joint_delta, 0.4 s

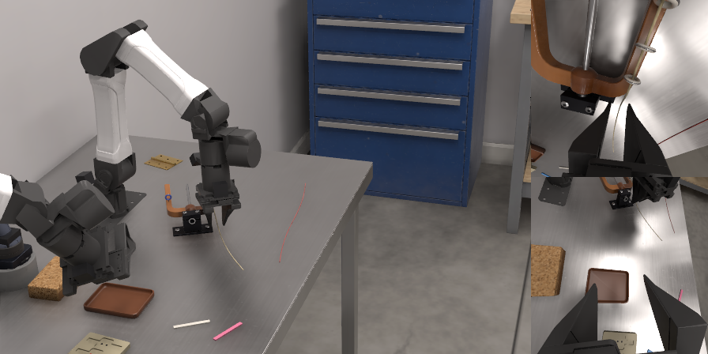R joints 37 -16 137 27 66 114, 249 -23 117, 15 63 -77, 91 22 35, 75. L joints 7 3 124 49 84 -49, 315 284 23, 6 -11 -99, 83 55 -1, 26. Camera 996 -1205 914, -32 84 -44, 94 34 -4

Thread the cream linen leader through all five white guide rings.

L500508500495501499487
